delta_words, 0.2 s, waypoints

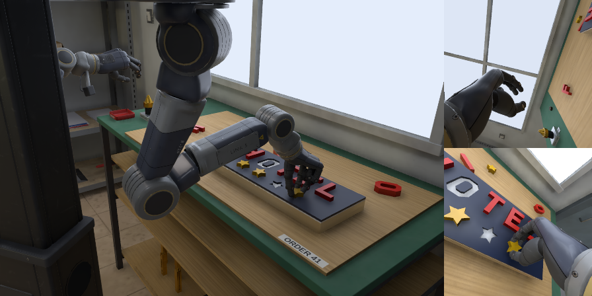R 204 469 846, 1 100 0, 82 0 58, 14, tips 15 25 125, 26 54 126, 6 55 126, -10 43 56, -22 41 51. L -294 260 1216, 26 57 78, -85 52 -10, 22, tips 15 -28 124, 24 -65 126, 6 -65 125, -10 -40 66, -21 -39 60. Base. Camera 533, 1 39 92, 100 -1 0

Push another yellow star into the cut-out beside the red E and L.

R down 1 tipaway 0 close 14t502511498i497493498m500496498r500500500l501500501 L right 0t500500500i500500500m500500500r500500500l501500499 B500500500
